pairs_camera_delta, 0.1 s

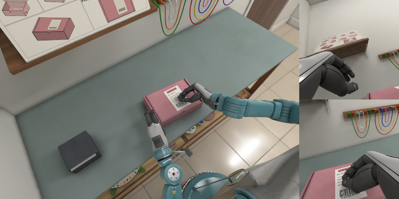R 138 -6 757, -75 33 57, 2 -86 52, 0, tips 15 41 124, 21 51 125, 4 49 125. L 15 62 690, -13 -60 79, 44 68 59, 14, tips 15 -32 125, 21 -61 125, 4 -61 125. Base. Camera 1547, -2 -52 -86

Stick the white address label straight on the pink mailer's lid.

R: position x=+6 y=+15 z=+5 rotation rx=+0.0 ry=+0.1 rz=+0.0 grip=+1 thumb thumb_x=+1 thumb_y=+3 thumb_z=-1 index index_x=-1 index_y=-2 index_z=-1 middle middle_x=+0 middle_y=+0 middle_z=+0 | L: position x=+0 y=+0 z=+0 grip=+1 thumb thumb_x=+0 thumb_y=+0 thumb_z=+0 index index_x=+0 index_y=+0 index_z=+0 middle middle_x=+0 middle_y=+0 middle_z=+0 | base forward=+0 left=+0 turn_left=+0.0
